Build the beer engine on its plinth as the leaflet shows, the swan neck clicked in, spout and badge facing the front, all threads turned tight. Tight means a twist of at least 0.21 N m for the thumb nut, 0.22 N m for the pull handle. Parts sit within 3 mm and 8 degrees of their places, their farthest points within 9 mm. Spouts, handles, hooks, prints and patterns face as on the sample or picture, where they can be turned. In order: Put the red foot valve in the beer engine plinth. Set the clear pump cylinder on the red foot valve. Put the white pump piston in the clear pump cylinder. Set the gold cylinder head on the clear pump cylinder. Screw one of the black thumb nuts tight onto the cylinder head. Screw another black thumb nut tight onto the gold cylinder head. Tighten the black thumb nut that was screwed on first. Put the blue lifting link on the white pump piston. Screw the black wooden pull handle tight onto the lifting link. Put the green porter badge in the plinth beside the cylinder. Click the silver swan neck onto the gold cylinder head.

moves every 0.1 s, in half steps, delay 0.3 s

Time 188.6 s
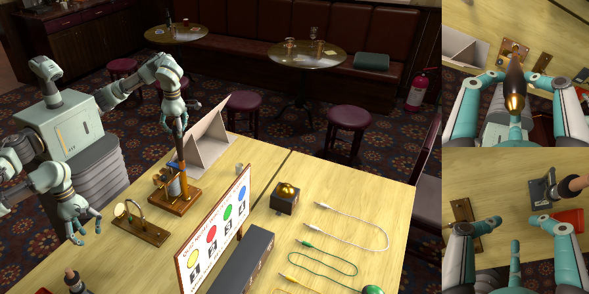C536 R379719427525594478408516465053t500466646i530517647m470517646e303676408 L450674511500600500537500407034t500525645i521485646m478488645e429634576

L497492503500562500500i471522479m533514480
L497492503500562500500
L497490503500562500500
L497490501500562500500i473525479m534511479
L497490501500562500500
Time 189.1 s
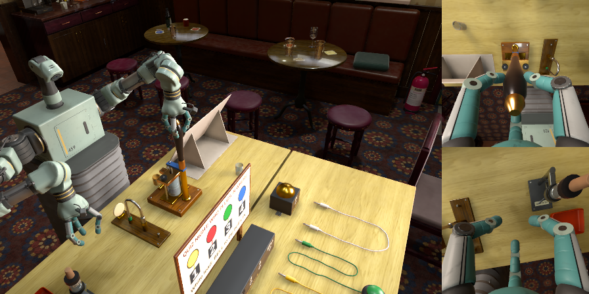C536 R379720427525594478408516465053t500466646i530517647m470517646e303676408 L450674511500600500494500400034t500525645i520483646m477489645e429633576

L497490503500562500500t500478490i475528479m536508479
L497490503501562498500i477529479m537507479
L499490502499562497500i477531479m538505479
L499490502498562499500i479533479m538502479
L500492500500564500500i479535478m537501480
